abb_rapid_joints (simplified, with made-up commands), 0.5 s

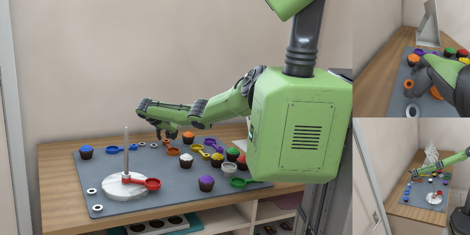R joints 30 50 41 -98 144, 330 -721 46, 6 -42 -91, -99 -13 0, 31, tips 15 15 124, 15 78 126, 6 44 74, -10 40 66. Torso joints 751. Base. Camera 330 759 671, -2 -94 -34, -100 1 5
MoveAbsJ [30.4,50.4,40.7,-97.9,143.7], v10, fine, tool0;
g_MoveTo 30.5;
Set_thumb [14.7,15.3,124.2];
Set_index [14.8,78.1,125.6];
Set_middle [6.1,43.6,74.3];
Set_ring [-9.8,40.0,65.8];
Set_torso [751.2];
Set_base [0.0,0.0,0.0];

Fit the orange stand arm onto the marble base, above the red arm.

MoveAbsJ [29.2,49.5,39.2,-93.9,142.8], v50, fine, tool0;
g_MoveTo 19.0;
Set_thumb [14.8,22.7,124.2];
Set_index [15.0,67.5,125.7];
Set_middle [6.1,43.6,74.4];
Set_ring [-9.8,39.9,65.9];
Set_base [-0.1,0.0,0.0];
